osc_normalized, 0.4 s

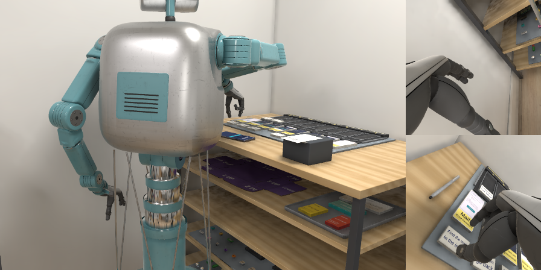R 539 -119 895, 1 0 -100, 76 -65 1, 25, tips 15 19 124, 15 74 125, 6 44 75. L 100 270 532, 14 0 -99, -99 0 -14, 96, tips 15 12 123, 21 -106 124, 4 -106 125. Base. Camera -1183 -568 1200, 92 32 -22, 33 -94 1

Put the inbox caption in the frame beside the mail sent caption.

[-0.016, 0.025, -0.022, -0.004, 0.008, 0.003, 0.48, 0.000, 0.000, 0.000, 0.000, 0.000, 0.000, 0.000, 0.000, 0.000, 0.000, 0.000, 0.000, 0.000, 0.000, 0.000, -1.00, 0.000, 0.000, 0.000, 0.000, 0.000, 0.000, 0.000, 0.000, 0.000, 0.000, 0.000, 0.000]
